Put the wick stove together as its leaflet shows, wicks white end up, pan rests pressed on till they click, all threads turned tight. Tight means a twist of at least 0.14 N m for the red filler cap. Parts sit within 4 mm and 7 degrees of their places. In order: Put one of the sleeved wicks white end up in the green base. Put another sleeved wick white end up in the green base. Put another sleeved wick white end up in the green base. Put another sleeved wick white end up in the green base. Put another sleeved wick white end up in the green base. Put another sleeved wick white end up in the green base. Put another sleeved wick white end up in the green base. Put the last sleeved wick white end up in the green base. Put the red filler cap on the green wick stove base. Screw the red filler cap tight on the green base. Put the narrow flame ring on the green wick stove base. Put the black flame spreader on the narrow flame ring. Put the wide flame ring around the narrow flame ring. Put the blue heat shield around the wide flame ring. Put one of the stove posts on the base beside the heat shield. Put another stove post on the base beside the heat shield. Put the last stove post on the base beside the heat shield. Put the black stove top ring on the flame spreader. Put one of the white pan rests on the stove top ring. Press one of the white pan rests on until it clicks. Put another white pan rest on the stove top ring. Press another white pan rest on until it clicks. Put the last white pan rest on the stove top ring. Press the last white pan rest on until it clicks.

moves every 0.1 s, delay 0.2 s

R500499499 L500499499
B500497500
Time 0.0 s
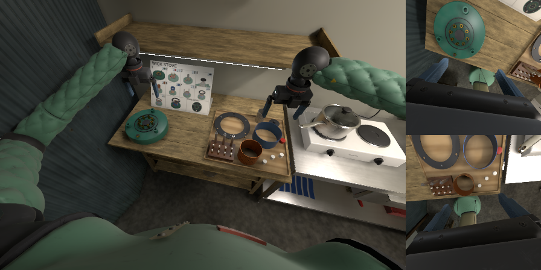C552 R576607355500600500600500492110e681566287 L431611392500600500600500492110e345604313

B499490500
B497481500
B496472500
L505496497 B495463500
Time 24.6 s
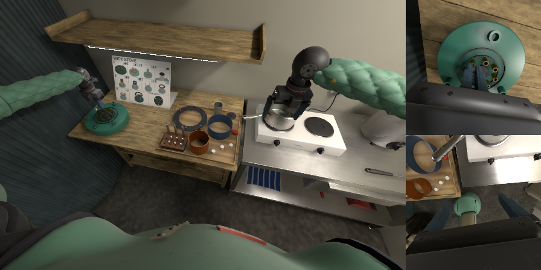C552 R576607355500600500600500492110e681566286 L339662426500600500598500478007e326569304

L501497499500500500511
hold
hold
L500498498
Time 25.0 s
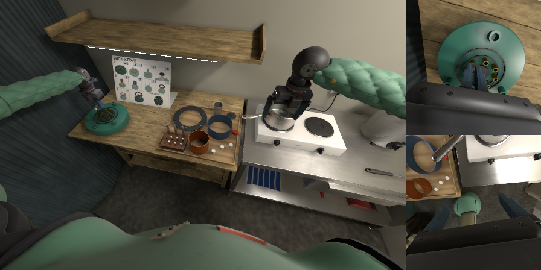C552 R576607355500600500600500492110e681566286 L339662426500600500598500478018e326569304

hold
hold
hold
hold
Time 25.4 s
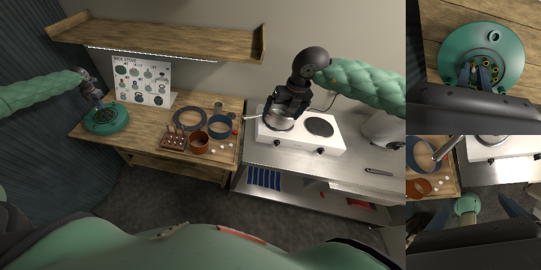C552 R576607355500600500600500492110e681566286 L339662426500600500598500478018e326569304

hold
L501492499500500500503
L502484498
L507472496e500491503
L514463493
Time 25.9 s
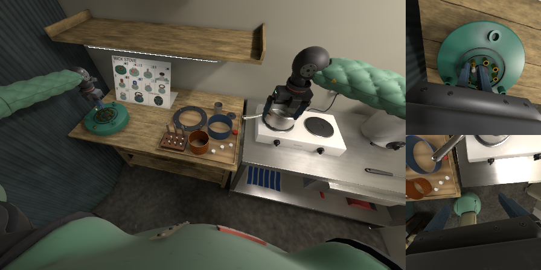C552 R576607355500600500600500492110e681566286 L339659426500600500598500478021e325568303

L525463486
L536471480
L544484476
L547495475
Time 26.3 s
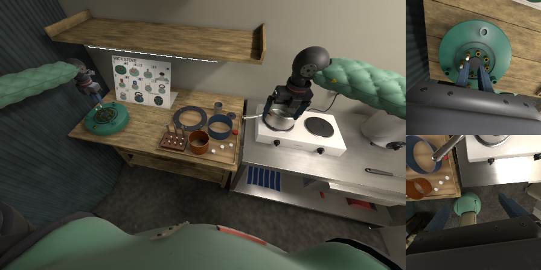C552 R576607355500600500600500492110e681566286 L349646421500600501598500478021e322563299

L549504475e502503503
L547508476e503503505
L547509474e504506506
L547509474e505506508
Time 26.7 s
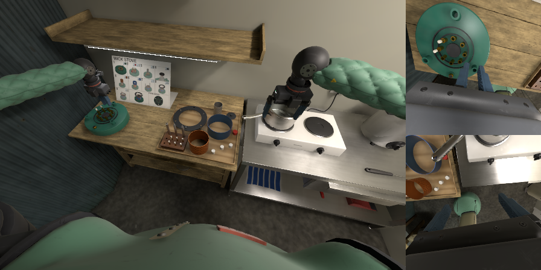C552 R576607355500600500600500492110e681566287 L366646412500600501598500478021e320563296

L548510474
L547510475
L547509475
L548509475
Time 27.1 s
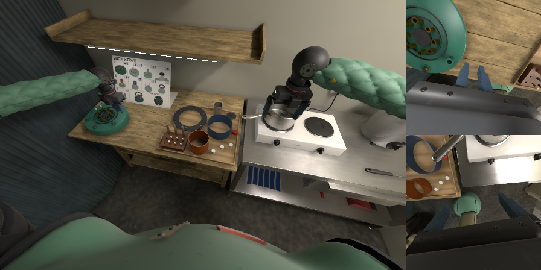C552 R576606355500600500600500492110e681566287 L389651400500600501598500478021e321564297

L548510474
L546510475e512511517
L547510475e514511520
L546509475
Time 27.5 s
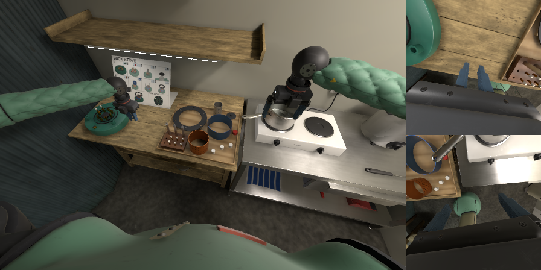C552 R576607355500600500600500492110e681566287 L409656390500600500598500478021e324569301

L547510474
L546510475
L546509475
L547510475e522517524
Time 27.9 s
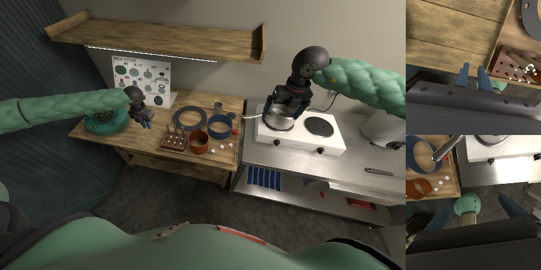C552 R576606355500600500600500492110e681566287 L429661380500600501598500478021e329574308

L542509477e522515523
L539508479e522515522
L528505484
L516502491
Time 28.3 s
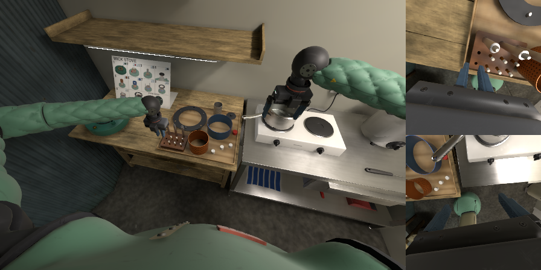C552 R575607355500600500600500492110e681566287 L446665371500600500598500478021e337581317

L506500495
hold
L499499499
hold
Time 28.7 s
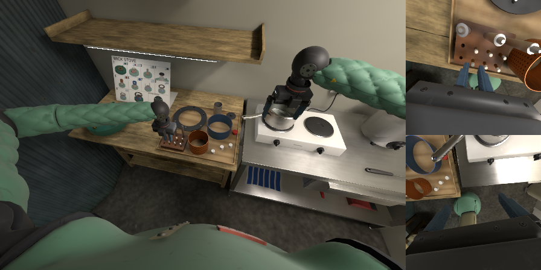C552 R575607355500600500600500492110e680566287 L452666368500600500598500478021e339582318

L500499499
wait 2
L499500499
hold
L499499499
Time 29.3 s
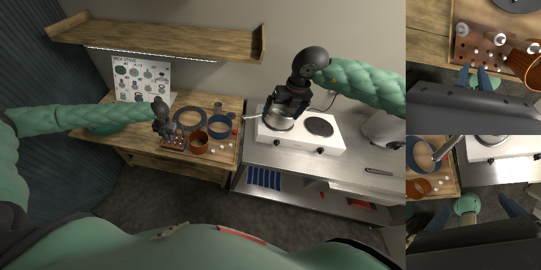C552 R575607355500600500600500492110e681566287 L452667368500600500598500478021e339583318

hold
hold
L500505499
L500512499
L500515499
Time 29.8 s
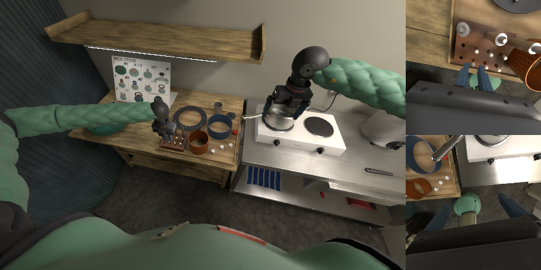C552 R575607355500600500600500492110e681566287 L452668368500600500598500478021e339583318

L500513500
L500507500
L500502499
hold
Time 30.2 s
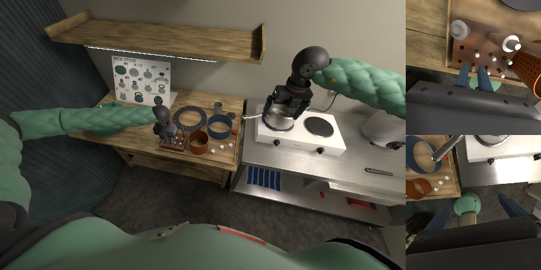C552 R575607355500600500600500492110e681566287 L452673368500600500598500478021e340586318

L499499498500500500479
L499499499
hold
hold
hold
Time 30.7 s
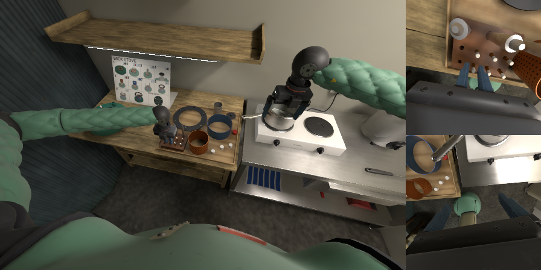C552 R575607355500600500600500492110e681566287 L452673368500600500598500478008e340586318

hold
L500492499
L500484499
L498472499
L495461500e496483502
